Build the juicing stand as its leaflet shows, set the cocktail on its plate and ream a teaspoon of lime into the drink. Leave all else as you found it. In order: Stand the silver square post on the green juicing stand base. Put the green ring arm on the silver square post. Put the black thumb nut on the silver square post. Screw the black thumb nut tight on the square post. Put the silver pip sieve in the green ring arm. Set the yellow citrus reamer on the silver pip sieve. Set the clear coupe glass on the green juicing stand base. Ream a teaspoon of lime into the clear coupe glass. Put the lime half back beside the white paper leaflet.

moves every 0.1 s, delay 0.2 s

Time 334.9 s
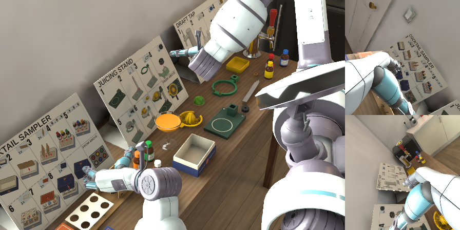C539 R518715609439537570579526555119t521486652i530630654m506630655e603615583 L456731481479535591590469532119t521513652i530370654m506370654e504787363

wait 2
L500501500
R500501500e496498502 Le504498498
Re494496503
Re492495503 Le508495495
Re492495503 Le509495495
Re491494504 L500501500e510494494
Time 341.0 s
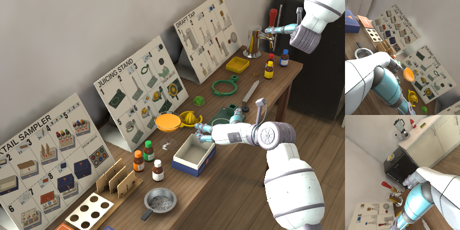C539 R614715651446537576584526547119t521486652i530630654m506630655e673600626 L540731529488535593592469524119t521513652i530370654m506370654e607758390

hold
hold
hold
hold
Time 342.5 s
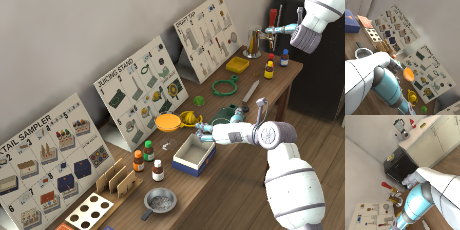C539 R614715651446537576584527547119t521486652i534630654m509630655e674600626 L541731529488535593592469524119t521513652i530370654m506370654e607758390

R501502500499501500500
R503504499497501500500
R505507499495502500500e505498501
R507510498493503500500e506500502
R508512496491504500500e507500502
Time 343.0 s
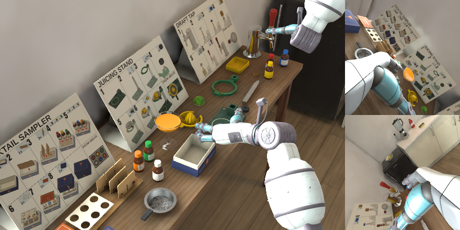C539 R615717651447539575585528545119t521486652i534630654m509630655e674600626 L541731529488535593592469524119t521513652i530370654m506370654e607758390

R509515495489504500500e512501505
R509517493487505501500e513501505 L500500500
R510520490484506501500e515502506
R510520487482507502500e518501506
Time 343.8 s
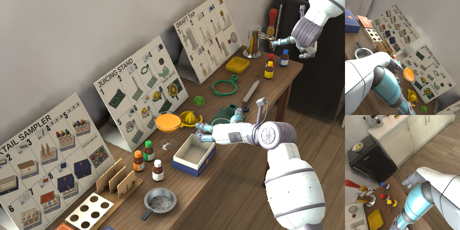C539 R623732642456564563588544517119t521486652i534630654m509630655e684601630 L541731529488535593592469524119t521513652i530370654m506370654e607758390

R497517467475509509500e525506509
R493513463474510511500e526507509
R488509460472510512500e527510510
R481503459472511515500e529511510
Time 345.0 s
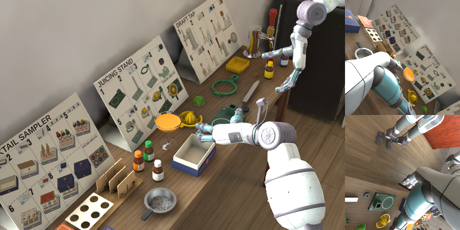C539 R594726598422562513524548416119t521486652i534630654m509630655e715614641 L541731529488535593592469524119t521513652i530370654m506370654e607758390

R463452519479525523500e528531511
R468453530480527522500
R475455539481529520500e525533509
R482462546482530517500e521532508
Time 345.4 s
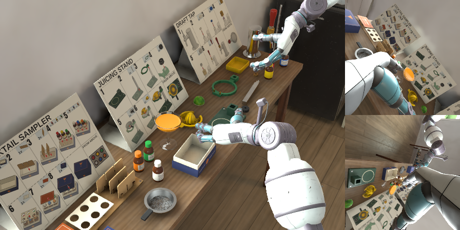C539 R579708604414544526484525405119t521486652i534630654m509630655e723621643 L541731529488535593592469524119t521513652i530370654m506370654e607758390

R490469551482531514500e521535508
R496475552482531512500e519536508
R502481551481530509500e517534507
R507485547479529507500e515533506
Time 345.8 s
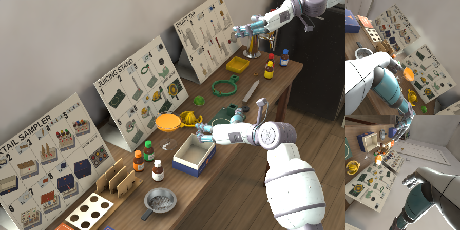C539 R572693625423537552441492419119t521486652i534630654m509630655e732632646 L541731529488535593592469524119t521513652i530370654m506370654e607758390

R510490542477527505500e511534505
R511493536475525504500e509535505
R512496530473523504500e507535504
R512497523472521504500e505536504
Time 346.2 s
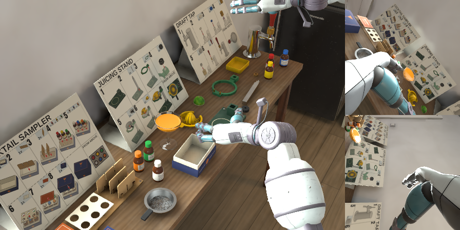C539 R576688645444551565417466456119t521486652i534630654m509630655e737645648 L541731529488535593592469524119t521513652i530370654m506370654e607758390

R511503517471519502500e502536504
R510507513471517501500e499537503
R509515509471515500500e497538502
R508521505473513498500e497538501
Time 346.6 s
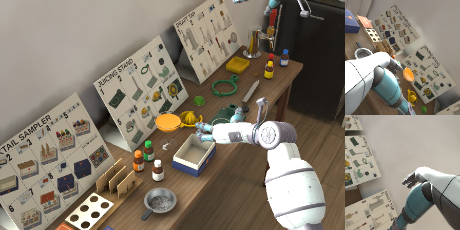C539 R581689654460575553412453499119t521486652i534630654m509630655e739659650 L541730529488535593592469524119t521513652i530370654m506370654e607758390

R508527501476510496500e496536501
R507530498480507495500e494535500
R507534497482506494500e493533499
R506532495484505494500e493530498
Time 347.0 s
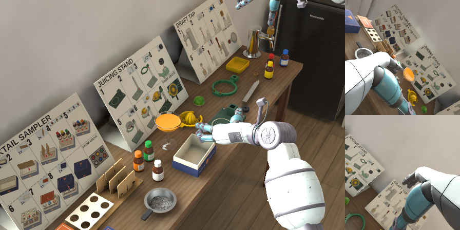C539 R586701654471593524413464533119t521486652i534630654m509630655e737679651 L541731529488535593592469524119t521513652i530370654m506370654e606758390

R505531494486504493500e493529497
R505533493487502493500e493527497
R505530492489501494500e494526496
R505530492490501494500e495524496
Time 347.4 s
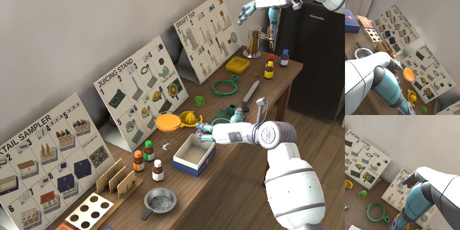C539 R588713651479598506412479543119t521486652i534630654m509630655e735688650 L541730529487535593592470524119t521513652i530370654m506370654e607758390

R504521493492501495500e495517497
R503521493493501495500e495516497
R503518493494500496500e496515497
R502513494495500497500e497512497
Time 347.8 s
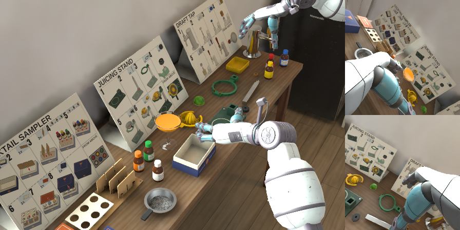C539 R590725648487599493412492546119t521486652i534630654m509630655e733698648 L541731529488535593592469524119t521513652i530370654m506370654e607758390

R502513495496500497500e498510498
R501507497497500498500e498506499
R501504498
hold
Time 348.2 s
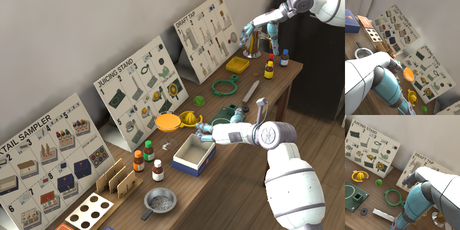C539 R591731645492599485412500547119t521486652i534630654m509630655e731704647 L541731529488535593592469524119t521513652i530370654m506370654e607758390

hold
hold
R500503501t500501501i500498501m500499500
R500506501t500504501i500495501m500495500
R500511500t500508501i500492501m500492500
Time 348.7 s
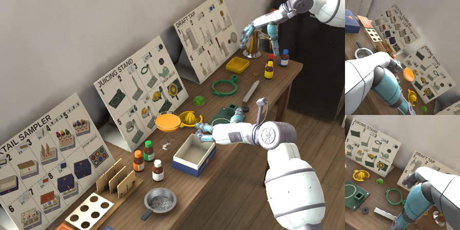C539 R592731645492599485412500547119t521486652i534630654m509630655e731704647 L541731529488535593592469524119t521514652i530370654m506370654e607758390

R500514500t500510501i500491500m500490500
R501519501t500511500i500495498m500489500
R501522501t500510500i500497498m500489500
R500525501t500510500i500496499m500489500
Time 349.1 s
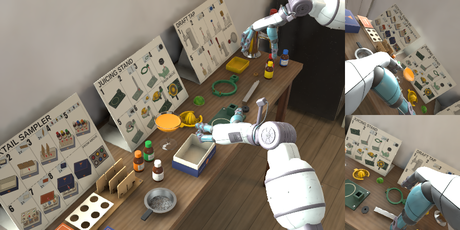C539 R592735645492599485412500547106t522494653i534619657m509622654e732706646 L541731529488535593592469524119t521513652i530370654m506370654e607758390

R500527501t500510500i500493500m500489500
R500529501t500511500i500490500m500489500
R500529500t500511500i500489500m500489500
R500529500t500510500i500489500m500489500
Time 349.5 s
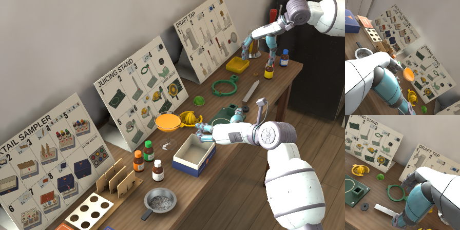C539 R592747645492599485412500547080t522509653i534611655m509607654e734711644 L541731529488535593592469524119t521513652i530370654m506370654e607758390

R500528500t500510500i500489500m500495500
R500527500i500490500m500495500
R500524500t500502500i500495500m500497500
R499519499t500502500i500496500m500497500
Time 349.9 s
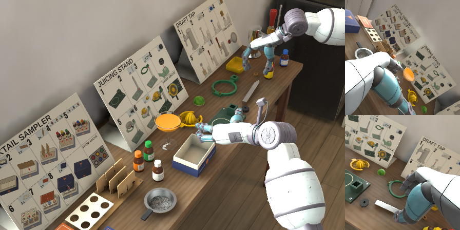C539 R592759645492599485412500547055t522521653i534597655m509596655e734717642 L541731529488535593592469524119t521513652i530370654m506370654e607758390

R499516499t500502500m500498500
R499512499t500499500
R500509499t500501500
hold
